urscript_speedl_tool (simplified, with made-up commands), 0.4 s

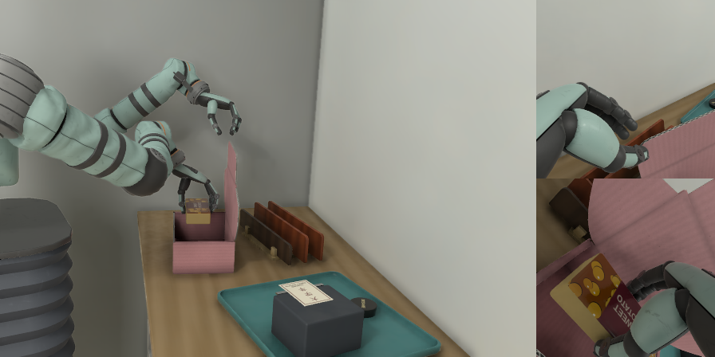R -150 412 1269, 8 98 -18, 98 -5 17, 52, tips 13 8 105, 18 72 106, 3 73 105. L -93 227 1342, 21 81 -55, -98 14 -17, 18, tips 13 -23 105, 18 -55 106, 4 -54 105. Base. Camera 1371, 1 25 97, 100 -5 0

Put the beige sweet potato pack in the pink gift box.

right: speedl(in_tool([0.029, 0.022, 0.158, 0.00, -0.01, 0.00]), a=5)
right: rq_move(137)
right: set_thumb([0.000, 0.000, 0.000])
right: set_index([0.000, 0.000, 0.000])
right: set_middle([0.000, 0.000, 0.000])
left: speedl(in_tool([0.000, 0.000, 0.000, 0.00, 0.00, 0.00]), a=5)
left: rq_move(199)
left: set_thumb([0.000, 0.000, 0.000])
left: set_index([0.000, 0.000, 0.000])
left: set_middle([0.000, 0.000, 0.000])
set_base([0.000, 0.000, 0.000])
